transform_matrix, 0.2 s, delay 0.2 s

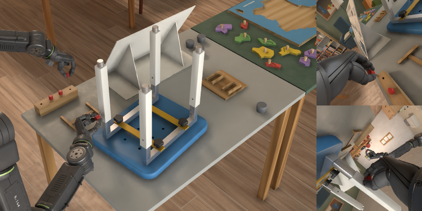R 493 -188 146, 99 -12 2, 12 99 0, 10, tips 12 26 104, 20 46 105, 5 52 106, -9 36 47, -18 35 43. L 665 82 122, 1 0 -100, -93 38 -1, 8, tips 13 -27 104, 20 -47 105, 5 -49 105, -9 -36 47, -18 -35 43. Base. Camera -378 -938 1203, 65 38 -66, 51 -86 1
right matrix: 0.025 0.120 0.992 0.493 0.002 0.993 -0.120 -0.188 -1.000 0.005 0.024 0.146; gripper: 0.010; thumb: 0.012 0.026 0.104; index: 0.020 0.046 0.105; middle: 0.005 0.052 0.106; ring: -0.009 0.036 0.047; little: -0.018 0.035 0.043
left matrix: -0.375 -0.927 0.009 0.665 -0.927 0.375 -0.004 0.082 0.000 -0.010 -1.000 0.122; gripper: 0.008; thumb: 0.013 -0.027 0.104; index: 0.020 -0.047 0.105; middle: 0.005 -0.049 0.105; ring: -0.009 -0.036 0.047; little: -0.018 -0.035 0.043
base: 0.000 0.000 0.000

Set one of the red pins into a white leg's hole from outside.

right matrix: 0.027 0.122 0.992 0.493 0.002 0.993 -0.122 -0.187 -1.000 0.005 0.026 0.146; gripper: 0.030; thumb: 0.012 0.018 0.104; index: 0.020 0.061 0.105; middle: 0.005 0.061 0.105; ring: -0.009 0.035 0.051; little: -0.018 0.034 0.046
left gripper: 0.000; thumb: 0.013 -0.036 0.101; index: 0.020 -0.044 0.103; middle: 0.005 -0.043 0.102; ring: -0.009 -0.035 0.047
